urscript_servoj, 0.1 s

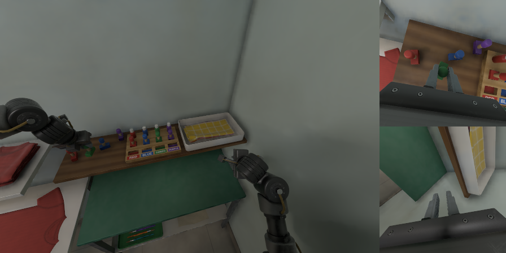R joints 11 2 -4 124 -40 -94 137, 533 -205 1084, 67 -4 -74, 74 -3 67, 18. L joints 90 63 -96 103 -68 -24 141, 573 474 1141, 45 13 -89, 27 -96 -1, 22. Torso joints 942. Base. Head 0 41. Camera 134 0 1645, 75 0 -66, 0 -100 0
servoj([0.1841, 0.0380, -0.0740, 2.1650, -0.7066, -1.6349, 2.3939]) # right
rq_move(212) # right
servoj([1.5687, 1.1082, -1.6706, 1.7944, -1.1809, -0.4146, 2.4596]) # left
rq_move(205) # left
set_torso([0.942])
set_base([0.000, 0.000, 0.0000])
set_head([0.0014, 0.7219])

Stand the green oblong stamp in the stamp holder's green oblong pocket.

servoj([0.1841, 0.0367, -0.0730, 2.1659, -0.7062, -1.6358, 2.3919]) # right
servoj([1.5984, 1.1040, -1.6931, 1.8227, -1.1454, -0.3751, 2.3651]) # left
rq_move(218) # left
set_base([0.000, 0.000, 0.0001])
